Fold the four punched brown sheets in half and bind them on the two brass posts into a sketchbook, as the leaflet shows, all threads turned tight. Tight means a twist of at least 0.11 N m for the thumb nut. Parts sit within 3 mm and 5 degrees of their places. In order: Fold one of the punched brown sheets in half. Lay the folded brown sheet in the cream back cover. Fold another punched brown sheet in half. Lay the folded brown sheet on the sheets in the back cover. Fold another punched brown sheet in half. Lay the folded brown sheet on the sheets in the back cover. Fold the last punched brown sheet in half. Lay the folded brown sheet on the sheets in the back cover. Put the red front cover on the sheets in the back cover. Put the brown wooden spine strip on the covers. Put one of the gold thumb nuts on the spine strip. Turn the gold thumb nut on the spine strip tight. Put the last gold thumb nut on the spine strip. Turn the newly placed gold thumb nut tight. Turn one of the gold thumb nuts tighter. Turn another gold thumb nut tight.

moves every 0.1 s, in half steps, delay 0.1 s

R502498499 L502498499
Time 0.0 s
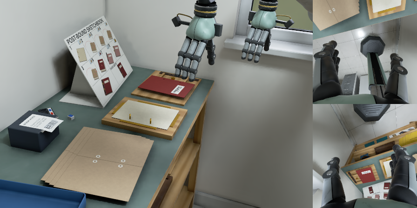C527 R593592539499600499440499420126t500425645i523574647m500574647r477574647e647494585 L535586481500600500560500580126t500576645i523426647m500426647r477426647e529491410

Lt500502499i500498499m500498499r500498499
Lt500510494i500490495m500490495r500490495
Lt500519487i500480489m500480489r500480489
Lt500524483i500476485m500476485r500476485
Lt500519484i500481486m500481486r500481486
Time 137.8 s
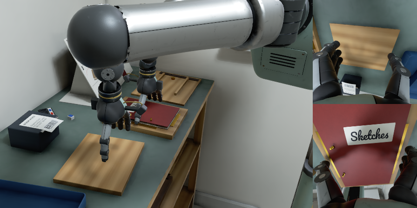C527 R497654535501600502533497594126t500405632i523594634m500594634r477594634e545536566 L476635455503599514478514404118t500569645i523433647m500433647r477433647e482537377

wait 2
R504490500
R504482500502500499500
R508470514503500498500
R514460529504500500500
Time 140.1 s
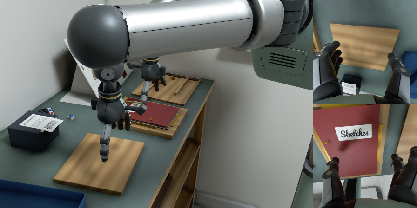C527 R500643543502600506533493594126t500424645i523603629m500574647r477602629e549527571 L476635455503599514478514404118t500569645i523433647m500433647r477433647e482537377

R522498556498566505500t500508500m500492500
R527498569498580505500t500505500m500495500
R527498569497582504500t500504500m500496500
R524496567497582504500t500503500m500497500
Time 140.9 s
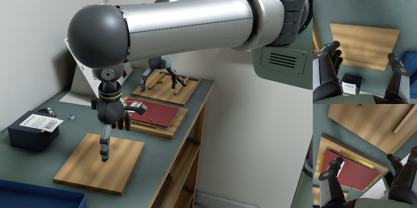C527 R509642570501600501599499511110t500434646i523602629m500562647r477602630e570533592 L476635455503599514478514404118t500569645i523433647m500433647r477433647e482537377

R527502569497582502500t500503500i500500501m500496500r500499500
R526502568498582501500t500498499i500503498m500506499r500501499
R525502566497580499500r500502498
R525504566496582500500r500503498
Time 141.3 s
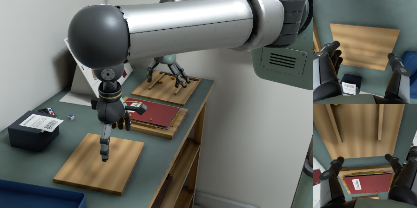C527 R514643585499600499587500451106t500436646i523603629m500560647r477599633e580537598 L476635455503599514478514404118t500569645i523433647m500433647r477433647e482537377

R525504566497582499500m500502499r500504496
R526506568496582497500
R524506567496582497500r500502498
R524508567496582497500e521512504
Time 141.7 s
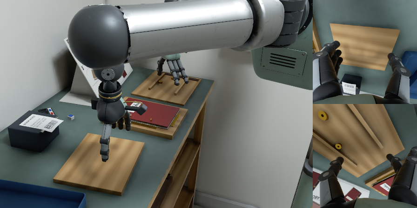C527 R520645600499600496541497409109t500435645i523603629m500562647r477602629e588541601 L476635455503599514478514404118t500569645i523433647m500433647r477433647e482537377

R525508569496580497500
R529510576495582496500
R531512579495576496500
R535514591496550497500
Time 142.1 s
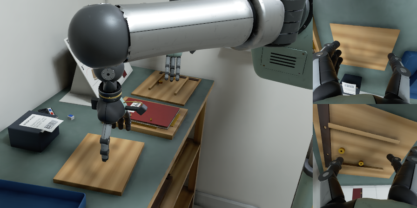C527 R524646614498600493488493401110t500435645i523603629m500563646r477602629e591543601 L476635455503599514478514404118t500569645i523433647m500433647r477433647e482537377

R535514595500522500500
R523510561
R508502518
R502496499500500500500
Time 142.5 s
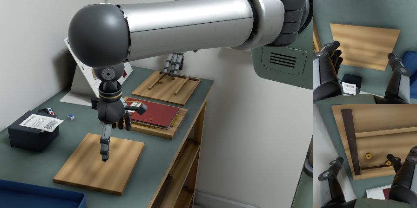C527 R531650632497600492464492407110t500435645i523603629m500563646r477602629e590547601 L476635455503599514478514404118t500569645i523433647m500433647r477433647e482537377

hold
hold
hold
hold
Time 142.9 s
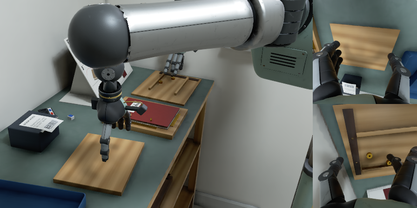C527 R531649632497600492464492407110t500435645i523603629m500563646r477602629e590547601 L476635455503599514478514404118t500569645i523433647m500433647r477433647e482537377

R501498497
R500498496
hold
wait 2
R503512498
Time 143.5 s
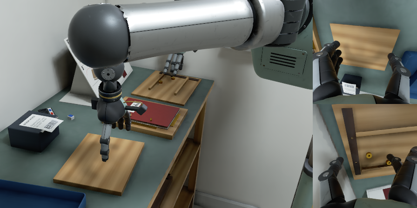C527 R531649632497600492464492407110t500435645i523603629m500563646r477602629e590547601 L476635455503599514478514404118t500569645i523433647m500433647r477433647e482537377

R504524500
R504530500
R503528496
R500516491
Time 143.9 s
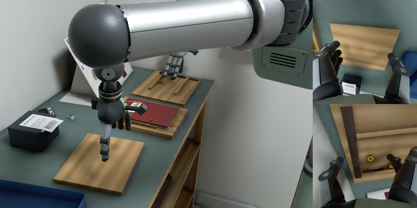C527 R531655632497600492464492407110t500435645i523603629m500563646r477602629e588550599 L476635455503599514478514404118t500569645i523433647m500433647r477433647e482537377

R498504485
R497496483
R496496481
R495498482t500502500
